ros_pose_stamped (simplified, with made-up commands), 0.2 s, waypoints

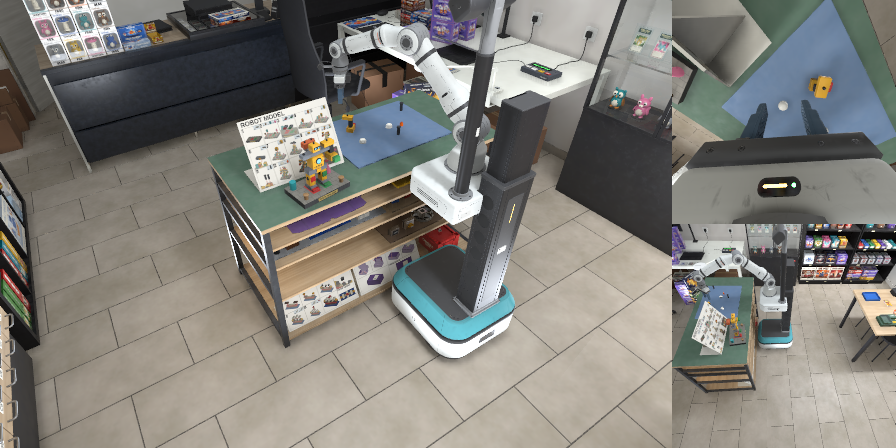R 660 221 231, 0 1 -100, 81 -58 -1, 48. Base. Camera -994 1189 1120, 66 -36 -65, -51 -86 -4
pose: {position: {x: 0.6597, y: 0.2214, z: 0.2311}, orientation: {x: -0.890, y: -0.457, z: 0.000, w: 0.003}}
gripper: {position: 0.0481}
base: {forward: 0.0000, left: 0.0000, turn_left: 0.000}

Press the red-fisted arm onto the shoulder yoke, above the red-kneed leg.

pose: {position: {x: 0.7023, y: 0.1850, z: 0.2067}, orientation: {x: -0.915, y: -0.404, z: -0.002, w: 0.000}}
base: {forward: 0.0002, left: 0.0000, turn_left: 0.000}
